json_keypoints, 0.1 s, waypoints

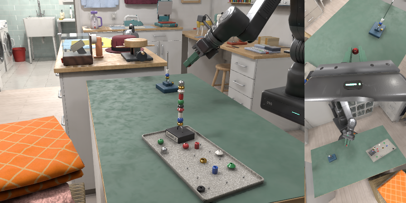R 522 -169 178, 36 -60 -71, -86 -51 0, 20. Base. Camera 1128 736 407, -42 -84 -34, -89 45 0
{"arm": {"points": [479.5, -96.3, 263.4, 539.3, -158.5, 177.6, 505.0, -178.8, 177.7]}, "base": [0.0, 0.0, 0.000]}

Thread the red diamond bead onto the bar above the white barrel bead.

{"arm": {"points": [464.4, -169.3, 277.4, 512.4, -239.7, 192.3, 494.6, -248.9, 192.2]}, "base": [-0.1, -0.1, 0.000]}
